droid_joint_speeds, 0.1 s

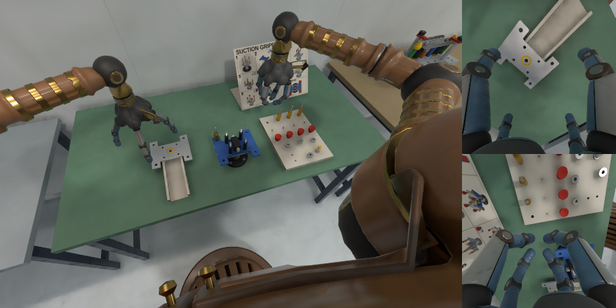R joints 65 83 -88 101 84 -93 -86, 668 -421 198, 0 0 -100, -52 86 1, 31, tips 0 -25 179, 25 1 179, 0 25 179, -25 0 179. L joints 36 86 -95 101 -95 86 -118, 679 113 163, 0 0 -100, -100 6 0, 195, tips 0 110 179, 110 0 179, 0 -110 179, -110 0 179. Torso joints 358. Camera 104 -27 770, 52 -20 -83, -35 -94 0

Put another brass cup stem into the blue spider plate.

[0.11, -0.08, -0.08, -0.38, -0.10, 0.10, -0.96, 0.84, 0.000, 0.000, 0.000, 0.000, 0.000, 0.000, 0.000, 0.000, 0.000, 0.000, 0.000, 0.000, 0.00, -0.01, -0.01, 0.00, -0.01, -0.01, 0.00, 0.00, 0.000, 0.000, 0.000, 0.000, 0.000, 0.000, 0.000, 0.000, 0.000, 0.000, 0.000, 0.000, 0.007]
